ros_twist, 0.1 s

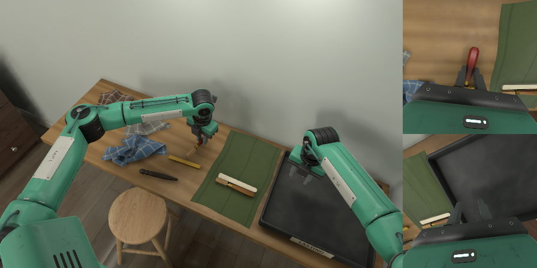R 667 -293 106, 0 0 -100, -16 -99 0, 40. L 692 80 54, 1 0 -100, -19 -98 0, 19. Base. Camera 133 -191 927, 53 26 -80, 44 -90 0

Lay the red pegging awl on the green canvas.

right_twist: {linear: {x: 0.000, y: 0.000, z: 0.000}, angular: {x: 0.00, y: 0.00, z: 0.00}}
right_gripper: {position: 0.040}
left_twist: {linear: {x: -0.021, y: -0.046, z: 0.018}, angular: {x: 0.00, y: -0.01, z: -0.62}}
left_gripper: {position: 0.000}
cmd_vel: {linear: {x: 0.000, y: 0.000}, angular: {z: 0.00}}
